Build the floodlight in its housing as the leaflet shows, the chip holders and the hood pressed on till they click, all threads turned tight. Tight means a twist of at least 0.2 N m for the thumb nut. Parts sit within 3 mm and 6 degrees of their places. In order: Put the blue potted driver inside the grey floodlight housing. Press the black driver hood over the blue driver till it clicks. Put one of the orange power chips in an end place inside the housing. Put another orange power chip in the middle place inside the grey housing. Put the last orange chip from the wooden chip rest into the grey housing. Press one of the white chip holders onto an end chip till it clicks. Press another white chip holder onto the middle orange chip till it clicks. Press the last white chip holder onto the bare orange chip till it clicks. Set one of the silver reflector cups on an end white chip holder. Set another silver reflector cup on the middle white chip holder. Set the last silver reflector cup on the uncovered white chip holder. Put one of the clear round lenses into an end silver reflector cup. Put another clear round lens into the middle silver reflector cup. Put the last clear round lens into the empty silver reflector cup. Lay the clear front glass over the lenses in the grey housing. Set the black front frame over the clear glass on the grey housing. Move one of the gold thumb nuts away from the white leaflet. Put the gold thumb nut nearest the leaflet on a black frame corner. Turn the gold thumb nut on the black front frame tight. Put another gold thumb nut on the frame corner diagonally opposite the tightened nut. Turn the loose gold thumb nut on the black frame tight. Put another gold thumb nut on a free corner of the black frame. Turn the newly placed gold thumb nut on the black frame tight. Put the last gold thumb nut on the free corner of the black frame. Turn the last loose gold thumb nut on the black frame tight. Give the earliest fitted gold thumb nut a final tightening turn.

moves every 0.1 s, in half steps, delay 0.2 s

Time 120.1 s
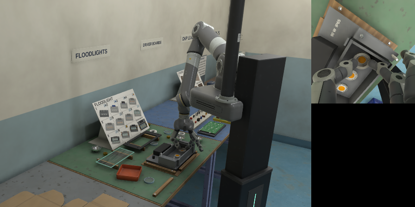C518 R550692650503600500600497498023t500475676i530596676m500522678r470601674e570535689

R502526499e499532507
R503532501e503538512
R502536499e504542514
R503538501e507542515
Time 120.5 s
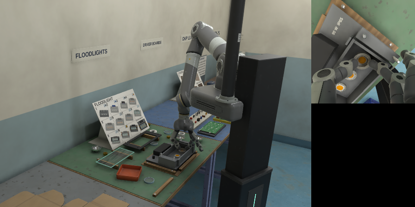C518 R549693650503600500600497505023t500476675i530596676m500523678r470601674e569535689

R504534500e508542512
R504524500e511530510
R504512500e512518508
R504504500e509508505
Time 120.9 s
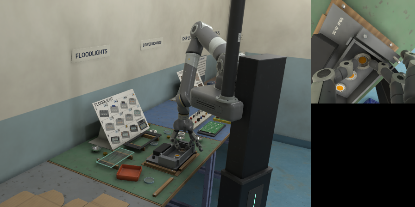C518 R549693650503600500600497505024t500477674i530596676m500524678r470601674e568535688

R503498501e504502500
R502496499e504496500
R500492500e504494498
hold
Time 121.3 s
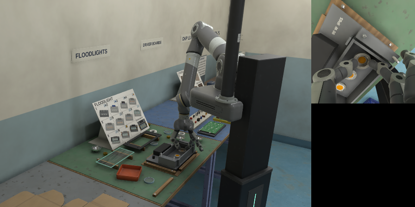C518 R549693650503600500600497505023t500476675i530596676m500523679r470601674e569535688

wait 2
Rt500511496i500502499m500482493r500502499
Rt500505498i500513492m500490496r500511493
Rt500499500i500519489m500500499r500513491
Rt500496500i500524484m500503499r500519486
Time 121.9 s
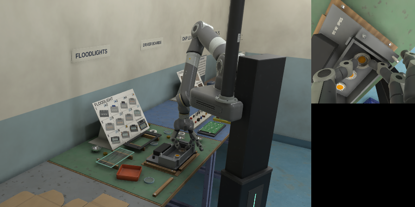C518 R549692650503600500600497505023t500476676i530596676m500523679r470602674e569535688

Ri500518487m500509502r500516488
Ri500512490
Ri500506495
hold
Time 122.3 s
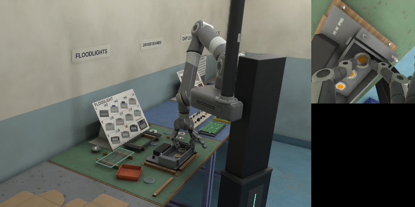C518 R549692650503600500600497505027t500474676i530621660m500524678r470622659e569534688

R502496499r500502498
R502488499
R500478500
R498468501
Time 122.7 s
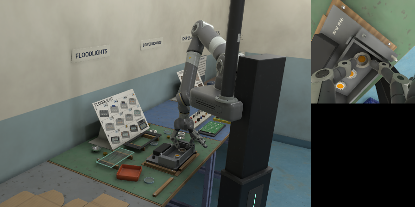C518 R550691650503600500600497505030t500472676i530625657m500525678r470623658e569533688

R497460508t500498500m500502500
R492454521
R484456542
R472464565e461434447
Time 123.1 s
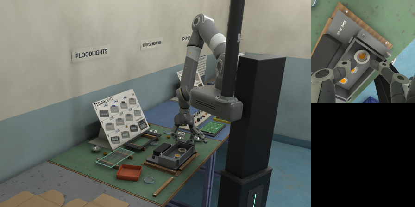C518 R549683651503600500600497505031t500472676i530625657m500526678r470623659e569525685

R464472577e443446442
R466482570e452466456
R469490558e496490491
R475492553e535506519
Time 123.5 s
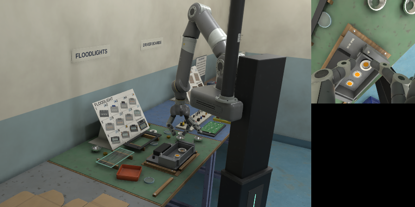C518 R543676666503600500600497505033t500471676i530625657m500527678r470623659e561511673

R477492556501500502500e551512530
R465496575
R453498596
R447504607
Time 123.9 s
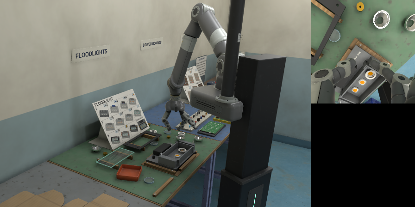C518 R537674678502600500600498505034t500471676i530625657m500527678r470623659e566511675

R446510610
R447516607501500502500
R445522603
R445530603
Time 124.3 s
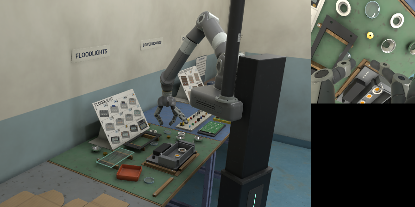C518 R525675701502600499600498505034t500471676i530625657m500527678r470623659e575522684

R446534601
R454534584502500504500
R466532566
R475524546
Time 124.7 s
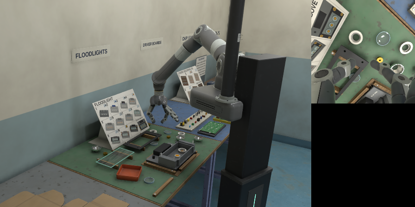C518 R513682723502600499600498505034t500471676i530625657m500527678r470623659e573540691

R482516528
R490508513
hold
hold
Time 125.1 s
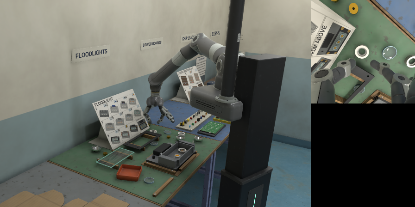C518 R508687732501600499600499505034t500471676i530625657m500527678r470623659e570552693

hold
R500516500
R501532502
R501544502
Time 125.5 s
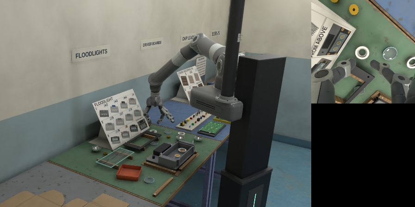C518 R508687733501600500600500505034t500471676i530625657m500527678r470623659e570552693

R501544502503500501500
R500538500
R500528500
R500522500
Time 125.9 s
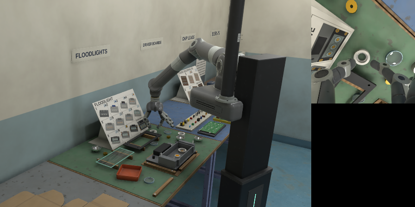C518 R508696733500600500600500505034t500471676i530625657m500527678r470623659e568559693

R500516500
hold
hold
hold
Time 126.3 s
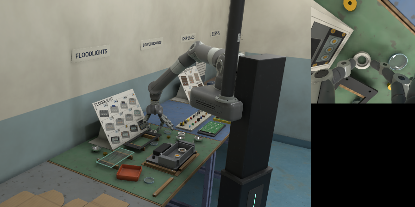C518 R508701733500600501600500505033t500471676i530625657m500527678r470623659e567563693

Rt500504500m500496500r500502498
Rt500505500m500495500
Rm500495500
Rt500505500m500495500
Rt500505500m500495500
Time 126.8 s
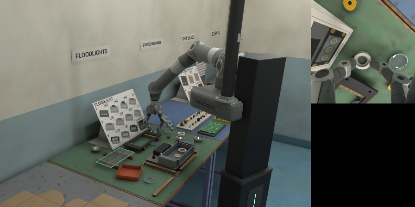C518 R508700733500600501600500505029t500473676i530625657m500525678r470622659e567563693

Rm500495500
R500502500t500499500m500494500
Rt500503499m500495498
Rt500507498i500496503m500489496r500499500
Rt500512496i500493506m500483493r500496503
Rt500513495i500493506m500481492r500492506
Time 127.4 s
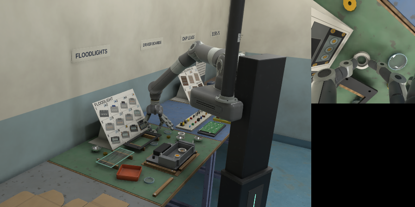C518 R508700733500600501600500505023t500475676i530625657m500521679r470622659e567563693

Ri500492506r500493505
Ri500492506r500496503
Ri500492506r500499501
Ri500492505
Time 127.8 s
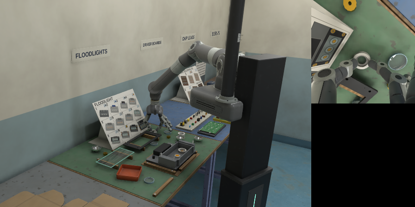C518 R508700733500600501600500505023t500476676i530618663m500522679r470610669e567563693

R500500500i500492505r500501499
R500488500i500492505
R499474498i500492505
R502460490i500492504r500497502
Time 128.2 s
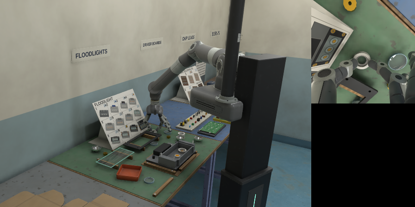C518 R508700733500600501600500505023t500476676i530607670m500522679r470608670e567563693

R505452478i500495502r500495503
R514448452
R522448427i500496501r500498501
R529452408r500498501
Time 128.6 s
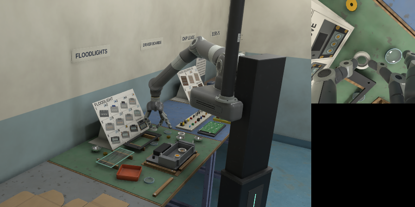C518 R509692731500600501600500505023t500476676i530598675m500522679r470606671e569554693

R533458398497502499500
R534466390
R537472387r500498501
R537478387
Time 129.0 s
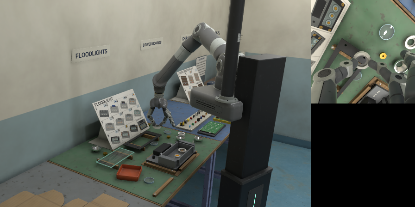C518 R514682712500600501600500504023t500476676i530594676m500522679r470603673e571535689

R539484386499502498500
R539488386e441440446
R538492389r500498501
R532496409
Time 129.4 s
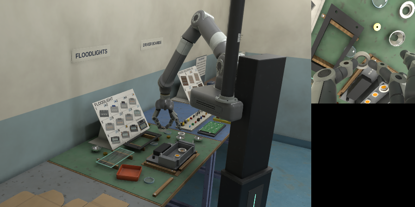C518 R523677687500600501600500503023t500476676i530594676m500522679r470601674e566519680

R525500429e452482460
R523504439497502499500e486496489
R526506436e526512523
R531510423e545528546
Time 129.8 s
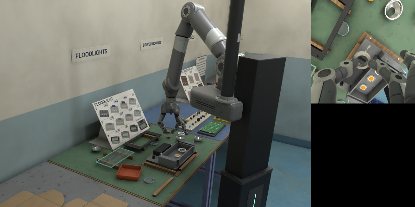C518 R530675667500600501600500503023t500476676i530594676m500522679r470600675e551510667

R533512413e539540548
R530514414
R525516428500502500500
R519514445
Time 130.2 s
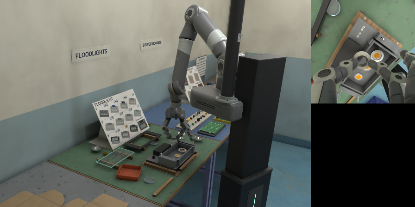C518 R537677650500600500600500502023t500476676i530594676m500522679r470600675e558515675

R514510463
R508506479
hold
hold
